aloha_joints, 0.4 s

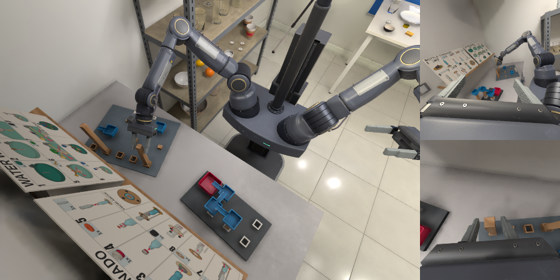R joints 63 39 55 94 135 -27 -15, 584 -378 177, 63 20 -75, 29 -96 -1, 48. L joints -19 -32 -60 102 42 102 58, 233 349 475, 44 -89 -7, -84 -39 -39, 110. Torso joints 510. Base. Camera 813 100 1021, -45 -26 -86, -56 83 4
[-0.330, -0.554, -1.040, 1.773, 0.726, 1.775, 1.021, 1.00, 1.103, 0.683, 0.968, 1.637, 2.354, -0.468, -0.267, 0.44, 0.510, 0.000, 0.000, 0.000]

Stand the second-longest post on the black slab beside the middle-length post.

[-0.330, -0.554, -1.041, 1.773, 0.726, 1.775, 1.021, 1.00, 1.085, 0.697, 0.949, 1.630, 2.341, -0.457, -0.257, 0.07, 0.510, 0.000, 0.000, 0.000]
